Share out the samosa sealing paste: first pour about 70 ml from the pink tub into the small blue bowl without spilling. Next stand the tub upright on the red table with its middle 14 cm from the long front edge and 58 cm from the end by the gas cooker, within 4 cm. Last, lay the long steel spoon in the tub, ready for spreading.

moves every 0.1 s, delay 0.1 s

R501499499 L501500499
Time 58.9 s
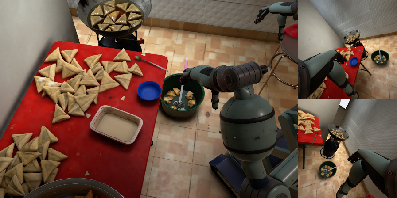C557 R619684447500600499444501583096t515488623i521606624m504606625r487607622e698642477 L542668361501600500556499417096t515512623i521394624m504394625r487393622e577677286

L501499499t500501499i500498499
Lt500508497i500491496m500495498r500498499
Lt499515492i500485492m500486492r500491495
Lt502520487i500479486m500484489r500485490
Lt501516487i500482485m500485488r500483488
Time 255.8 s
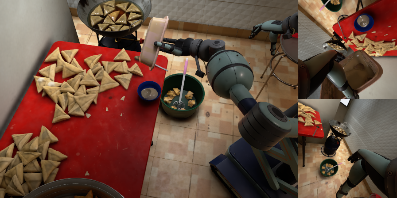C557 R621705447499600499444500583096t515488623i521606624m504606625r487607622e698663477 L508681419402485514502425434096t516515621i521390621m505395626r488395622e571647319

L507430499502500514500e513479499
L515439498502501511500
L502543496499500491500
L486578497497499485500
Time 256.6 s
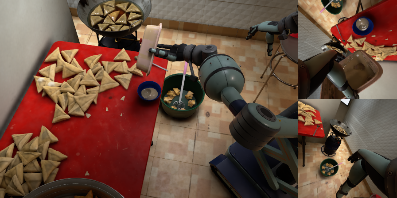C557 R618706448501600499444502583096t515488623i521606624m504606625r487607622e698664477 L505680419402483514504425434096t516515621i521390621m505395626r488395622e572647318

L486553497498499490500t497485503i499517505e488512520
L503444499501500512500e509484501
L515427498502500514500e511480500
L506522496500500495500e492506518
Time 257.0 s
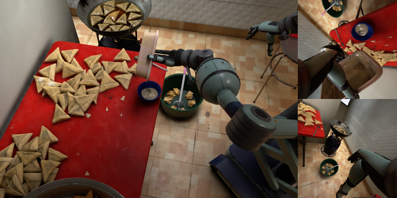C557 R617707448501600499444502583096t515488623i521606624m504606625r487607622e698664477 L503687419402487513501425434096t516515621i521390621m505395626r488395622e571649319

L488583497498500484500e481521528
L491513498499500498500e496501512
L510421499502500515500e514476499
L514456497502500507500e505488507
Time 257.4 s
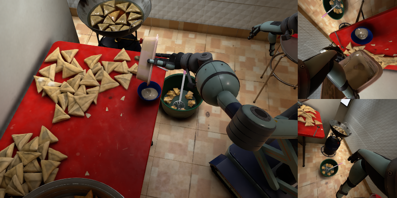C557 R617706447501600499444501583096t515488623i521606624m504606625r487607622e698664477 L503695419401492514497424435096t517515621i521390622m505395626r488395622e569651320

L497564496498499487500e485514527
L486567497497499488500e485516523
L499467499501500508500e505490504
L514420498503501515500e513478498
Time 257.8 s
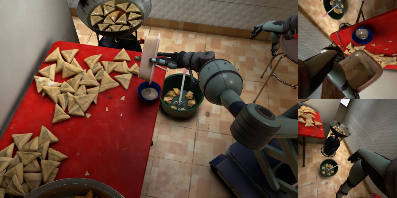C557 R619706447500600499444501583096t515488623i521606624m504606625r487607622e699664477 L503698418401495513496424435096t517515621i521390622m505395626r488395622e568652321

L508499496500500499500e496500514
L489581497497499484500e482518530
L489534498499499494500e492506517
L508429499502500515500e513478498
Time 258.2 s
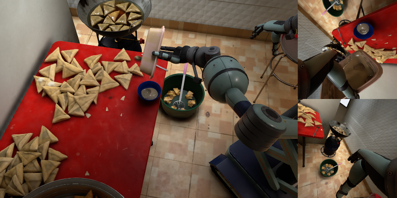C557 R620705446499600500444500583096t515488623i521606624m504606625r487607622e699664477 L505694418401493513496424435096t516515621i521390622m505396626r488395622e569651321

L515440497502501511500t494485502i500517504e508484502
L501543496499500490500
L486577497498499485500
L495490499500499503500
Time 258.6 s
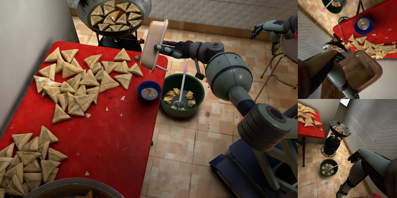C557 R621705447499600500444500583096t515488623i521606624m504606625r487607622e698663477 L507687418402489514499425434096t516514621i521391621m505395626r488395622e570650320

L513418499502500516500e514476498
L512476496501501504500m500511501
L492575496498500485500e484517528
L486552498498499491500e489510521
